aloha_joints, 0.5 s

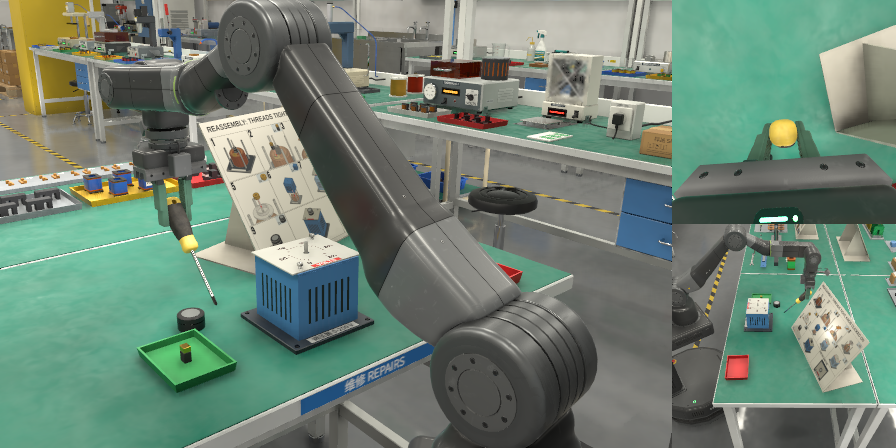R joints 29 57 38 0 88 4, 624 -385 124, -3 2 -100, -55 -84 0, 32. Torso joints 347. Base. Camera 86 553 469, 25 -91 -32, -96 -26 1
[0.505, 0.987, 0.660, 0.007, 1.530, 0.073, 0.29, 0.347, 0.000, 0.000, 0.000]

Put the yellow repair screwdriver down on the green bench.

[0.508, 1.145, 0.545, 0.003, 1.454, 0.072, 0.27, 0.347, 0.000, 0.000, 0.000]
